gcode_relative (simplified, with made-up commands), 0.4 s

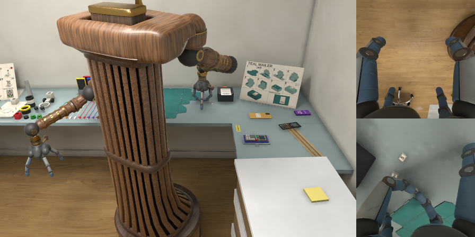R 723 50 790, 0 0 -100, -46 89 0, 7, tips 0 -14 163, 140 0 163, 0 13 164, -135 0 167. L -333 622 662, 0 0 -100, 96 -27 0, 195, tips 0 110 179, 110 0 179, 0 -110 179, -110 0 179. Base. Camera -1053 -930 1866, 70 48 -52, 54 -84 -4

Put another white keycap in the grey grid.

T1 G91 G1 X-30.0 Y-52.7 Z67.2 A0.3 B0.2 C-4.7 S0.0
T1 M100 (index) -1.4 0.0 0.4
T2 G91 G1 X0.2 Y0.3 Z-0.2
